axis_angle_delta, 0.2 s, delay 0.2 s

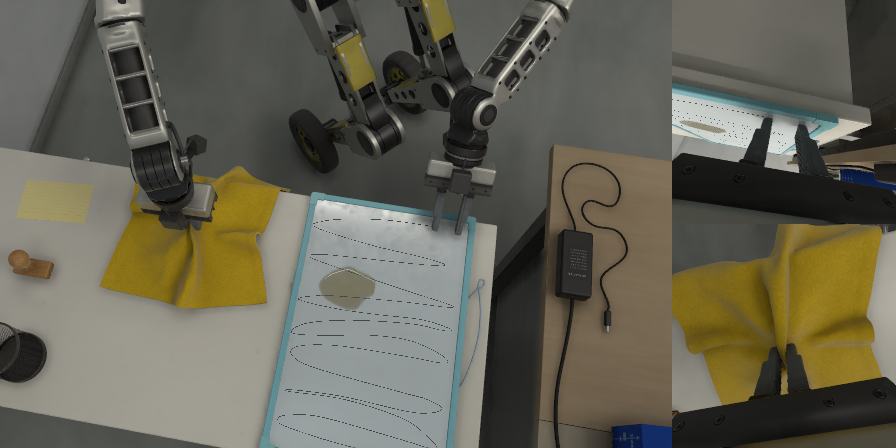R 259 -623 49, 1 -1 -100, 69 72 0, 9. L 511 -258 21, 48 -51 -71, 72 69 0, 30. Camera 708 -628 1017, -29 20 -94, 58 82 -1

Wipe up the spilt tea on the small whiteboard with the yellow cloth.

right position: 2.4 1.4 9.1; rotation: -0.38 -0.53 0.76 3.1; gripper: 0.7
left position: -0.1 0.0 -0.7; rotation: 0.66 0.74 0.13 0.8
